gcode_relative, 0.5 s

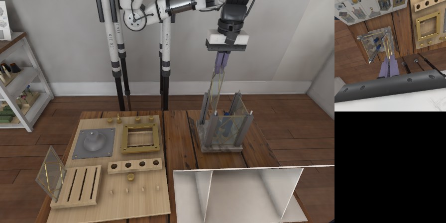R 651 289 344, 1 0 -100, -5 -100 0, 3. Base. Camera 1183 65 646, -74 8 -67, 8 100 3

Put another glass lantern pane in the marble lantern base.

G91 G1 X0.1 Y-0.1 Z-8.0 A0.0 B0.0 C0.0 S0.0
